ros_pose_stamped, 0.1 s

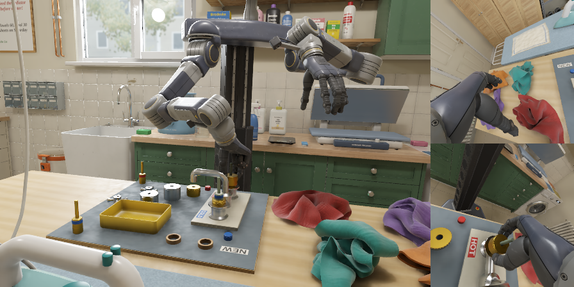R 399 -194 86, 0 0 -100, -61 79 0, 42, tips 15 18 124, 24 76 125, 7 76 125, -10 43 56, -22 42 51. L 546 -16 310, 0 0 -100, -100 0 0, 96, tips 15 12 123, 21 -106 124, 4 -106 125, -13 -107 122, -28 -104 102. Base. Camera 1223 -492 352, -94 28 -18, 28 96 3
right_pose: {position: {x: 0.3987, y: -0.1942, z: 0.0863}, orientation: {x: -0.320, y: 0.947, z: 0.000, w: 0.002}}
right_gripper: {position: 0.0423}
right_thumb: {thumb_x: 0.0150, thumb_y: 0.0184, thumb_z: 0.1241}
right_index: {index_x: 0.0240, index_y: 0.0756, index_z: 0.1253}
right_middle: {middle_x: 0.0067, middle_y: 0.0757, middle_z: 0.1254}
right_ring: {ring_x: -0.0103, ring_y: 0.0427, ring_z: 0.0560}
right_little: {little_x: -0.0222, little_y: 0.0421, little_z: 0.0510}
left_pose: {position: {x: 0.5456, y: -0.0158, z: 0.3096}, orientation: {x: 0.707, y: -0.707, z: -0.001, w: 0.000}}
left_gripper: {position: 0.0960}
left_thumb: {thumb_x: 0.0150, thumb_y: 0.0120, thumb_z: 0.1231}
left_index: {index_x: 0.0211, index_y: -0.1056, index_z: 0.1242}
left_middle: {middle_x: 0.0040, middle_y: -0.1062, middle_z: 0.1253}
left_ring: {ring_x: -0.0126, ring_y: -0.1069, ring_z: 0.1215}
left_little: {little_x: -0.0282, little_y: -0.1044, little_z: 0.1022}
base: {forward: 0.0000, left: 0.0000, turn_left: 0.000}

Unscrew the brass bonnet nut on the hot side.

right_pose: {position: {x: 0.3986, y: -0.1951, z: 0.0856}, orientation: {x: -0.138, y: 0.990, z: 0.000, w: 0.001}}
right_gripper: {position: 0.0485}
right_thumb: {thumb_x: 0.0151, thumb_y: 0.0152, thumb_z: 0.1241}
right_index: {index_x: 0.0240, index_y: 0.0791, index_z: 0.1253}
right_middle: {middle_x: 0.0067, middle_y: 0.0788, middle_z: 0.1254}
right_ring: {ring_x: -0.0106, ring_y: 0.0422, ring_z: 0.0558}
right_little: {little_x: -0.0218, little_y: 0.0422, little_z: 0.0510}
left_pose: {position: {x: 0.5461, y: -0.0161, z: 0.3095}, orientation: {x: 0.707, y: -0.707, z: -0.002, w: 0.000}}
